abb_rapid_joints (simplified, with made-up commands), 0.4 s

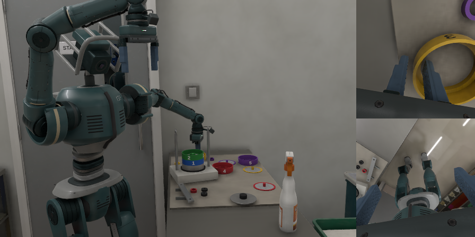R joints 156 8 -129 62 -24 106 -140, 408 -84 572, 0 0 -100, 0 -100 0, 110. L joints 91 123 -125 62 108 -60 -40, -14 746 34, 0 0 -100, 43 -90 0, 23. Torso joints 488. Base. Camera 1156 -792 601, -64 75 -18, 76 64 -3
T_ROB_R: MoveAbsJ [156.3,8.3,-129.1,62.5,-24.4,106.5,-140.1], v10, fine, tool0;
T_ROB_R: g_MoveTo 110.0;
T_ROB_L: MoveAbsJ [90.6,122.8,-124.9,61.6,107.6,-60.0,-40.3], v10, fine, tool0;
T_ROB_L: g_MoveTo 23.2;
Set_torso [488.3];
Set_base [0.0,0.0,0.0];

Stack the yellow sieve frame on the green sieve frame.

T_ROB_L: g_MoveTo 0.2;
Set_base [-0.2,0.2,0.0];
